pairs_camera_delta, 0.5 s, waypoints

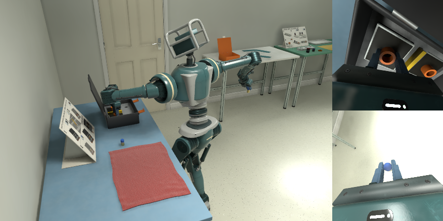R 707 -193 2182, 50 49 72, 64 35 -68, 21. L -369 33 1890, 3 89 45, -56 -36 75, 38. Base. Camera 945, -3 -89 -46

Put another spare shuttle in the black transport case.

R: position x=+0 y=+0 z=+0 grip=-19 | L: position x=+1 y=+10 z=+4 grip=-10 | base forward=+0 left=+0 turn_left=+0.0
